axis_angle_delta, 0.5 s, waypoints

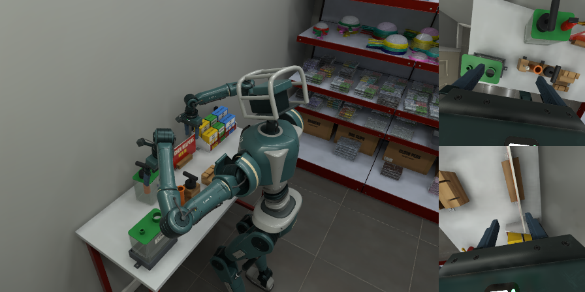R 520 -106 167, 0 0 -100, 100 0 0, 56. L 324 361 323, 26 0 -97, 1 -100 0, 110. Base. Camera -382 1009 1170, 43 -67 -60, -83 -56 3

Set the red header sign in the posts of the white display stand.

right position: 2.1 5.7 -1.3; rotation: -0.15 -0.77 0.62 0.7; gripper: 2.4
left position: 0.0 0.0 0.0
base: 0.0 0.0 0.0
